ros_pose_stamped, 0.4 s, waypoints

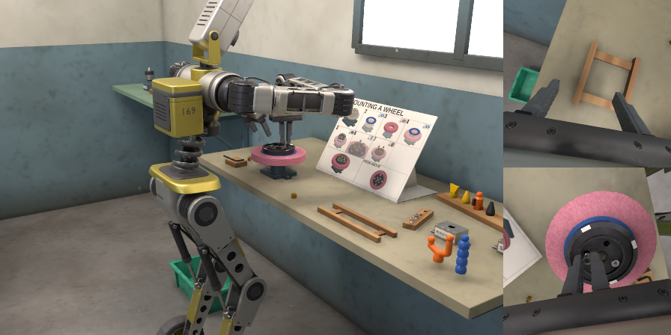R 332 -39 133, 1 0 -100, -97 25 -1, 12. L 417 254 94, 50 5 -87, 9 -100 0, 82. Base. Camera -749 -1562 619, 50 81 -30, 85 -52 0
right_pose: {position: {x: 0.3319, y: -0.0387, z: 0.1335}, orientation: {x: -0.611, y: 0.792, z: -0.003, w: 0.002}}
right_gripper: {position: 0.0119}
left_pose: {position: {x: 0.4165, y: 0.2536, z: 0.0944}, orientation: {x: -0.965, y: -0.044, z: -0.259, w: 0.014}}
left_gripper: {position: 0.0823}
base: {forward: 0.0000, left: 0.0000, turn_left: 0.000}

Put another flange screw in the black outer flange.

right_pose: {position: {x: 0.3324, y: -0.0397, z: 0.1235}, orientation: {x: -0.610, y: 0.792, z: -0.003, w: 0.002}}
right_gripper: {position: 0.0000}
left_pose: {position: {x: 0.4168, y: 0.2533, z: 0.0946}, orientation: {x: -0.965, y: -0.044, z: -0.259, w: 0.014}}
